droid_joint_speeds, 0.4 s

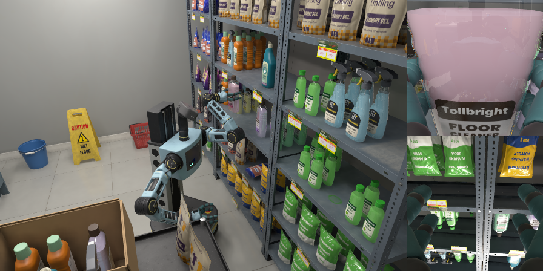R joints 46 80 -121 125 -109 -57 59, 329 -173 556, 77 64 0, -64 77 0, 89, tips 18 -53 131, 19 52 131, -19 53 131, -19 -53 131. L joints 99 -12 2 137 104 109 -143, 233 409 1114, 59 81 0, 81 -59 1, 83, tips 19 50 132, 19 -49 133, -19 -50 133, -19 52 133. Torso joints 362. Camera 918 -1348 1772, -42 78 -46, 89 46 -4

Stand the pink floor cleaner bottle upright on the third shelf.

[-0.04, 0.00, 0.04, -0.01, -0.01, 0.00, 0.01, 0.20, 0.000, 0.000, 0.000, 0.000, 0.000, 0.000, 0.000, 0.000, 0.000, 0.000, 0.000, 0.000, -0.01, 0.00, 0.00, 0.00, 0.00, 0.00, 0.01, 0.39, 0.000, 0.000, 0.000, 0.000, 0.000, 0.000, 0.000, 0.000, 0.000, 0.000, 0.000, 0.000, -0.095]
